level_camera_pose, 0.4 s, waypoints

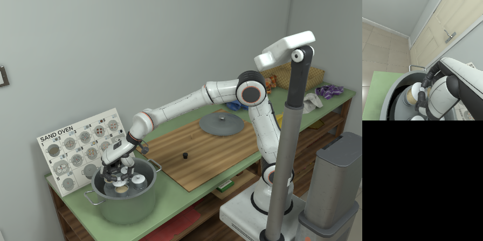R -278 918 1063, 0 100 1, -99 0 -15, 3, tips 24 48 155, 26 81 156, 9 64 89, -15 61 79, -31 60 72. Base. Camera 1110, -1 51 86, 100 2 0
R430730516500600501401500485003t500500500i500500500m500500500r500500500l500500500 B500500500

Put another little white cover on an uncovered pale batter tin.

R432737516497600500401497485000t501504498i501496498l501500500
